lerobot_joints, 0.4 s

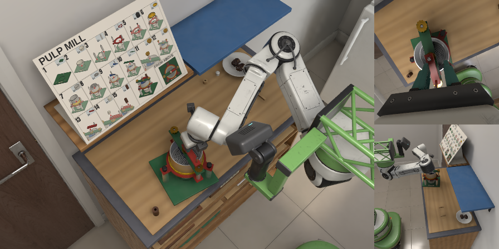R joints 28 108 -85 138 96 -88 -54, 693 192 249, 22 -8 -97, -28 -96 1, 35. Torso joints 402. Base. Camera 259 621 1359, 39 -36 -85, -67 -74 0
{"j1.pos": 28.4, "j2.pos": 108.5, "j3.pos": -84.8, "j4.pos": 138.0, "j5.pos": 95.6, "j6.pos": -88.2, "j7.pos": -53.5, "grip.pos": 37, "t1.pos": 402.1, "forward.pos": 0.0, "left.pos": 0.0, "turn_left.pos": 0.0}

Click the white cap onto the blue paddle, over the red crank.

{"j1.pos": 42.2, "j2.pos": 107.4, "j3.pos": -79.8, "j4.pos": 138.3, "j5.pos": 105.8, "j6.pos": -87.5, "j7.pos": -46.5, "grip.pos": 37, "t1.pos": 402.5, "forward.pos": 0.0, "left.pos": -0.1, "turn_left.pos": 0.0}
